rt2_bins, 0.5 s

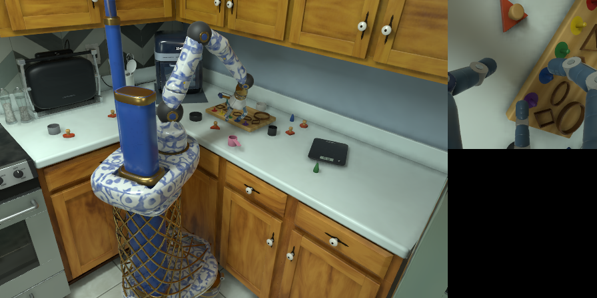R 428 -143 98, 33 35 -88, 93 -26 25, 66, tips 0 -41 146, 35 21 146, -35 20 147. Base. Camera -1049 -700 795, 81 32 -50, 40 -92 4

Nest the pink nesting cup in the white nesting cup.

0 53 96 117 135 123 118 136 128 128 128 128 128 128 128 128 128 128 128 128
